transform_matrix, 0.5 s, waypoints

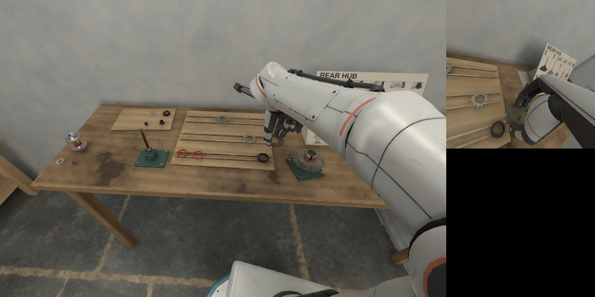R 565 124 127, 1 1 -100, 87 -50 0, 52, tips 21 30 176, 34 101 178, 9 105 178, -14 61 80, -31 59 73. Base. Camera 18 177 604, 67 17 -72, 25 -97 0
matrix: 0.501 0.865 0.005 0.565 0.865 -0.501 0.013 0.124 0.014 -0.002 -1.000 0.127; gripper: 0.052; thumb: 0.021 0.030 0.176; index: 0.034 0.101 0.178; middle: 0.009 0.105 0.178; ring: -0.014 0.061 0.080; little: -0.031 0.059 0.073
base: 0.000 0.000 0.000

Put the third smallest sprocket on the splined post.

matrix: 0.656 0.755 0.005 0.553 0.755 -0.656 -0.003 0.010 0.001 0.006 -1.000 0.135; gripper: 0.037; thumb: 0.023 0.049 0.172; index: 0.032 0.093 0.177; middle: 0.009 0.094 0.175; ring: -0.014 0.061 0.079
